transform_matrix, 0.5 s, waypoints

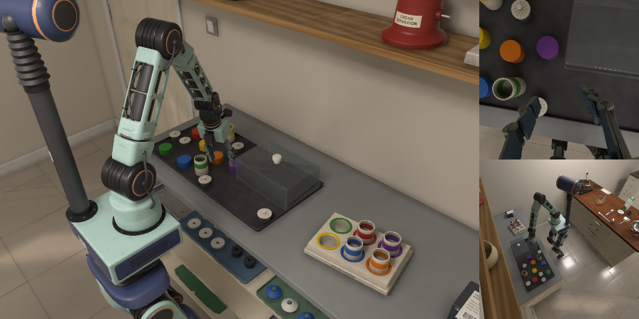R 459 163 940, 21 9 -97, 40 -91 0, 71. Base. Camera -310 -869 1865, 52 62 -59, 75 -66 -5
matrix: 0.891 0.405 0.207 0.459 0.395 -0.914 0.090 0.163 0.225 0.002 -0.974 0.940; gripper: 0.071
base: 0.000 0.000 0.000

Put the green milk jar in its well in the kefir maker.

matrix: 0.748 0.628 0.215 0.447 0.602 -0.778 0.179 0.293 0.280 -0.005 -0.960 0.926
